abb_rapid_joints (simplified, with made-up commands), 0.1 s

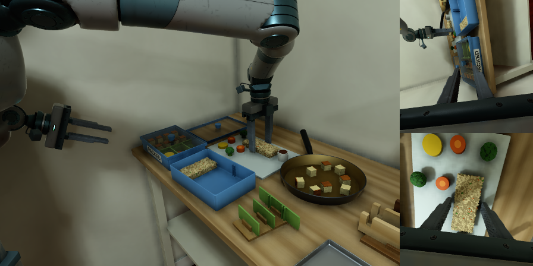R joints 58 72 -90 76 -93 58 -34, 499 -646 32, 0 0 -100, 63 -78 0, 71. L joints -7 8 -42 131 21 -59 74, 375 -139 158, 42 -79 -44, -25 37 -89, 30. Torso joints 867. Base. Camera -441 -532 512, 91 10 -41, 7 -99 -9
T_ROB_R: MoveAbsJ [57.7,71.5,-89.9,75.6,-92.7,57.8,-34.1], v10, fine, tool0;
T_ROB_R: g_MoveTo 70.8;
T_ROB_L: MoveAbsJ [-7.1,8.5,-42.4,130.6,20.7,-58.5,74.1], v10, fine, tool0;
T_ROB_L: g_MoveTo 30.0;
Set_torso [866.5];
Set_base [0.0,0.0,0.0];

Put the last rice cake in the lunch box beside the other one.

T_ROB_R: MoveAbsJ [57.7,71.6,-89.8,75.6,-92.5,57.9,-34.2], v10, fine, tool0;
T_ROB_R: g_MoveTo 67.8;
